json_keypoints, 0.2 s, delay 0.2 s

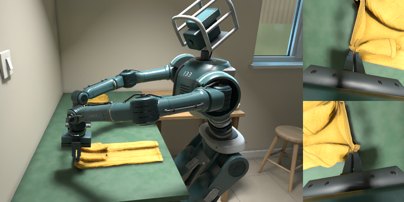R 605 -16 41, 8 19 -98, 100 3 9, 4. L 592 139 45, 10 -14 -98, -99 -5 -10, 5. Base. Camera 436 1079 616, -15 -93 -33, -99 15 3
{"right": {"points": [594.8, -38.4, 158.3, 592.8, -16.0, 39.8, 616.8, -15.4, 41.9]}, "left": {"points": [579.5, 155.3, 162.9, 579.5, 138.1, 43.5, 604.4, 139.3, 45.9]}, "base": [0.0, 0.0, 0.000]}

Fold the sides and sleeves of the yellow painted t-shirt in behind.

{"right": {"points": [599.7, -37.9, 140.0, 598.8, -16.2, 21.4, 622.6, -15.6, 23.8]}, "left": {"points": [585.4, 154.8, 145.2, 585.9, 137.6, 25.8, 610.4, 138.8, 28.3]}, "base": [-0.2, 0.1, 0.000]}
